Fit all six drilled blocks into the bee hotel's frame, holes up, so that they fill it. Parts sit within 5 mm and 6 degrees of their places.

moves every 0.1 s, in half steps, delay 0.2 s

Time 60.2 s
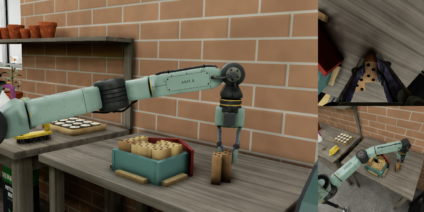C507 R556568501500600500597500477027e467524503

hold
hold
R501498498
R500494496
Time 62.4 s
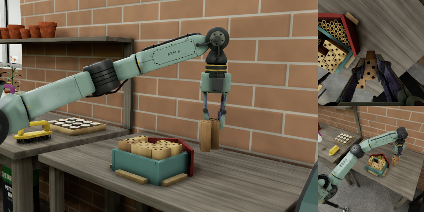C507 R542542506501600501600499502027e459512508

R402492536499448502500e412496564
R401498538499448502500e406498558
R400502539496448503500e405500551
R401504538496448503500e407502543
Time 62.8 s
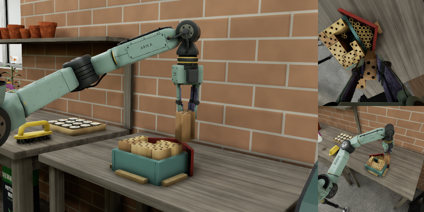C507 R522538513502600501592498538027e440509524

R411504534499452502500e414502533
R423506529499458502500e423502524
R445508520499470502500e445504515
R467510513499484502500e469504509
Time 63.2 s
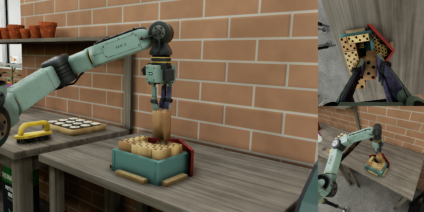C507 R502539521501600501572498569027e420509533

R486510506499492502500
R496508503
hold
hold
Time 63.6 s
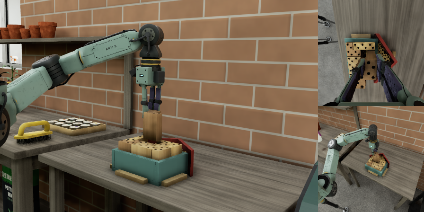C507 R495541523500600501564499577027e411510535

hold
R500502500498500499500
R502506501
R502508501
R500510500499500502500
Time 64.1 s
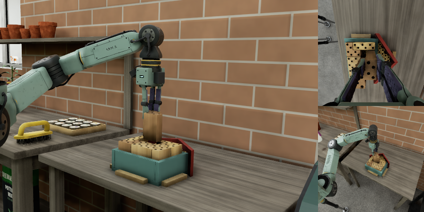C507 R496542523500600500564500577027e411511536

R500512500
R500510500
R500510500e496498500
R500510500e494494499
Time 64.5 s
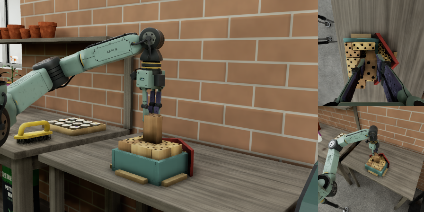C507 R496544523500600500564500577027e412512536

R501510498e494494499
R503510499e494494499
R500510500e494494499
R501510498e494496499
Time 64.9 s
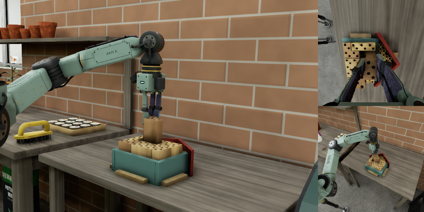C507 R496546523500600500564500577027e411511536

R501510498e496496500
R500510500
R500510500
R500512500
